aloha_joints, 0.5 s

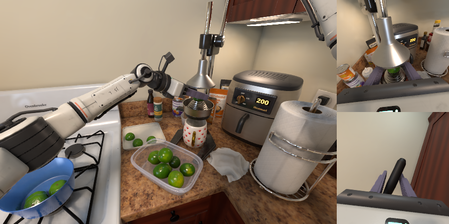R joints 109 14 -39 38 -126 29 -14, 778 -198 1609, 91 27 31, 22 -96 18, 44. L joints 88 7 -69 50 -74 43 -32, 699 -131 1170, 41 -82 -39, -89 -45 0, 64. Torso joints 382. Base. Head 0 29. Camera 161 0 1378, 88 0 -48, 0 -100 0
[1.539, 0.116, -1.212, 0.871, -1.293, 0.755, -0.564, 0.50, 1.902, 0.252, -0.673, 0.656, -2.193, 0.509, -0.240, 0.35, 0.382, 0.000, 0.000, 0.000, -0.005, 0.498]

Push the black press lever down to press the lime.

[1.515, 0.333, -1.226, 1.156, -1.317, 0.747, -0.456, 0.50, 1.902, 0.252, -0.673, 0.656, -2.192, 0.509, -0.241, 0.35, 0.382, 0.000, 0.000, 0.000, -0.005, 0.498]
